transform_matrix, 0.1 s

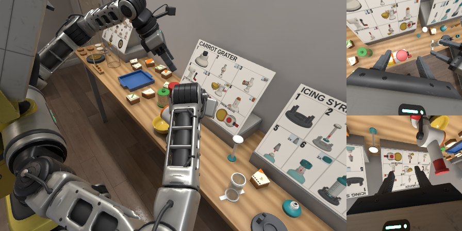R 497 -234 1151, 61 35 -71, -50 87 0, 54. L 506 -66 1245, 44 -27 -86, -50 -86 1, 68. Base. Camera 132 -565 1558, 45 59 -67, 79 -61 0
right matrix: -0.614 -0.497 0.613 0.497 -0.352 0.868 0.351 -0.234 -0.706 0.000 -0.708 1.151; gripper: 0.054
left matrix: 0.743 -0.503 0.441 0.506 -0.427 -0.864 -0.266 -0.066 0.515 0.010 -0.857 1.245; gripper: 0.068
base: 0.000 0.000 0.000

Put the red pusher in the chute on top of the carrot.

right matrix: -0.614 -0.497 0.614 0.497 -0.352 0.868 0.351 -0.234 -0.707 -0.001 -0.707 1.152
left matrix: 0.711 -0.500 0.494 0.509 -0.404 -0.866 -0.294 -0.068 0.575 0.009 -0.818 1.286
